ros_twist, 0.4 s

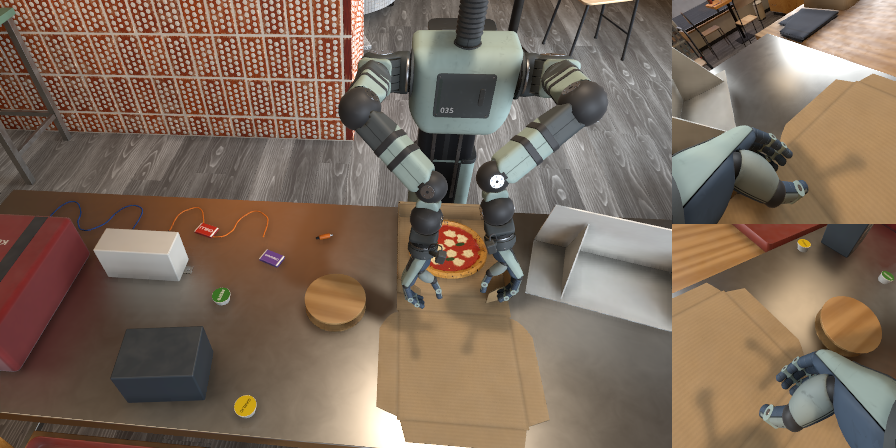R 577 -72 83, 25 58 -78, 18 -82 -55, 32, tips 13 17 105, 17 62 105, 4 62 106, -10 62 102. L 560 70 99, 32 -41 -86, -14 -91 38, 31, tips 13 -17 105, 18 -61 106, 3 -61 105, -11 -62 102. Base. Camera 1273 -179 1016, -70 -10 -71, -11 99 -4

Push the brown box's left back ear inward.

right_twist: {linear: {x: -0.003, y: 0.015, z: -0.124}, angular: {x: 0.00, y: 0.00, z: 0.00}}
right_gripper: {position: 0.021}
right_thumb: {thumb_x: 0.000, thumb_y: 0.006, thumb_z: 0.000}
right_index: {index_x: 0.000, index_y: -0.002, index_z: 0.001}
right_middle: {middle_x: 0.000, middle_y: -0.005, middle_z: 0.000}
right_ring: {ring_x: -0.001, ring_y: -0.005, ring_z: 0.000}
left_twist: {linear: {x: -0.009, y: 0.003, z: -0.064}, angular: {x: 0.00, y: 0.00, z: 0.02}}
left_gripper: {position: 0.017}
left_thumb: {thumb_x: 0.003, thumb_y: -0.016, thumb_z: -0.005}
left_index: {index_x: 0.000, index_y: 0.012, index_z: -0.002}
left_middle: {middle_x: 0.000, middle_y: 0.008, middle_z: -0.002}
left_ring: {ring_x: 0.000, ring_y: 0.007, ring_z: 0.000}
cmd_vel: {linear: {x: 0.000, y: 0.000}, angular: {z: 0.000}}
